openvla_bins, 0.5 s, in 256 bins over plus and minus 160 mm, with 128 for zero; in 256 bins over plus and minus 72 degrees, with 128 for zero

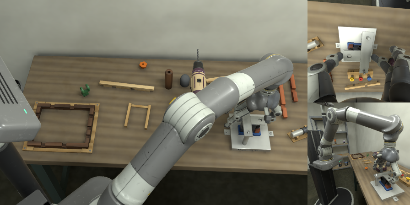R 363 57 1392, -3 58 81, -100 -6 0, 82, tips 0 -58 176, 30 95 176, 0 48 178, -30 95 176. Base. Camera 1282, -1 -57 -82

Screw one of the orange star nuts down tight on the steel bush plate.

128 116 111 128 128 128 163 128 125 128 128 145 118 128 136 128 128 145 118 128 128 128
